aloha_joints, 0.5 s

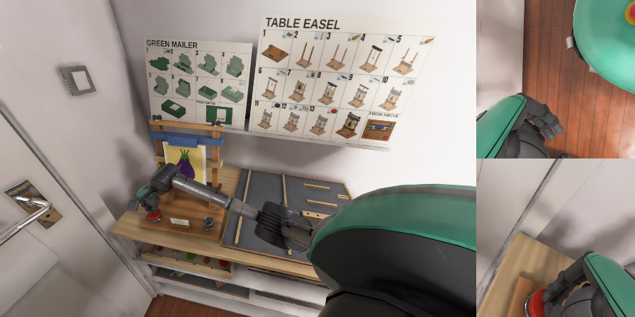R joints 44 16 -42 81 31 -66 7, 585 -36 852, 1 -1 -100, 86 51 0, 0, tips 15 39 124, 24 51 126, 6 51 125, -10 40 66, -21 39 59. L joints -13 11 2 37 0 -26 -1, 4 360 399, -68 16 -72, -73 -9 67, 25, tips 15 -27 124, 21 -67 126, 4 -66 125, -12 -68 122, -27 -70 109. Torso joints 287. Base. Head -36 31. Camera 109 -53 1360, 65 -50 -57, -58 -81 5
[-0.219, 0.185, 0.034, 0.642, 0.003, -0.450, -0.024, 0.26, 0.015, -0.027, 0.124, 0.021, -0.067, 0.126, 0.004, -0.066, 0.125, -0.012, -0.068, 0.122, -0.027, -0.070, 0.109, 0.767, 0.279, -0.728, 1.420, 0.547, -1.149, 0.125, 0.00, 0.015, 0.039, 0.124, 0.024, 0.051, 0.126, 0.006, 0.051, 0.125, -0.010, 0.040, 0.066, -0.021, 0.039, 0.059, 0.287, 0.000, 0.000, 0.000, -0.627, 0.542]

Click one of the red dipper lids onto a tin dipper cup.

[-0.219, 0.185, 0.034, 0.642, 0.003, -0.450, -0.024, 0.26, 0.015, -0.026, 0.124, 0.021, -0.067, 0.125, 0.004, -0.066, 0.125, -0.012, -0.068, 0.122, -0.027, -0.070, 0.109, 0.763, 0.277, -0.729, 1.417, 0.544, -1.143, 0.125, 0.00, 0.019, 0.069, 0.110, 0.020, 0.036, 0.119, 0.004, 0.036, 0.117, -0.010, 0.040, 0.063, -0.020, 0.039, 0.056, 0.287, 0.000, 0.000, 0.000, -0.625, 0.542]
